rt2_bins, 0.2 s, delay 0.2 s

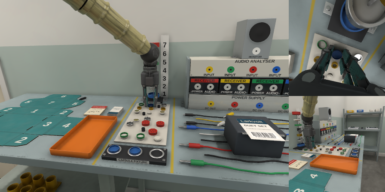R 738 -697 29, -1 0 -100, -39 -92 1, 29. Base. Camera 5 -450 316, 91 -27 -31, -29 -96 -3

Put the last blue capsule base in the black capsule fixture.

0 121 130 140 128 128 128 195 128 128 128
